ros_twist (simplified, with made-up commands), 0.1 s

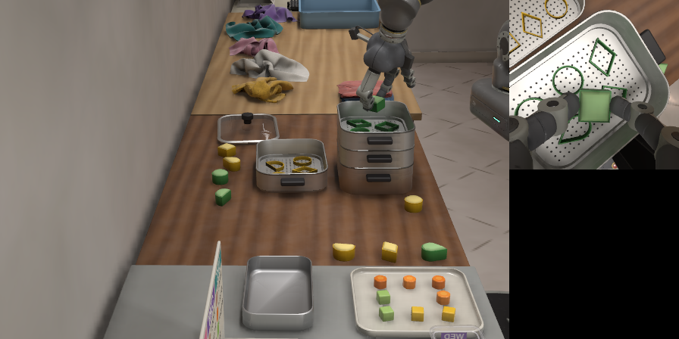R 408 -53 203, 7 -38 -92, -76 -61 20, 30, tips 0 -27 176, 30 104 172, 0 26 178, -30 112 168. Base. Camera 972 1703 788, -14 -91 -39, -99 16 -2

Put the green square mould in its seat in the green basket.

twist: {linear: {x: -0.125, y: -0.082, z: -0.117}, angular: {x: -0.04, y: 0.03, z: -0.30}}
gripper: {position: 0.015}
thumb: {thumb_x: 0.000, thumb_y: 0.000, thumb_z: 0.000}
index: {index_x: 0.000, index_y: 0.000, index_z: 0.000}
middle: {middle_x: 0.000, middle_y: 0.000, middle_z: 0.000}
ring: {ring_x: 0.000, ring_y: 0.000, ring_z: 0.000}
cmd_vel: {linear: {x: 0.000, y: 0.000}, angular: {z: 0.00}}
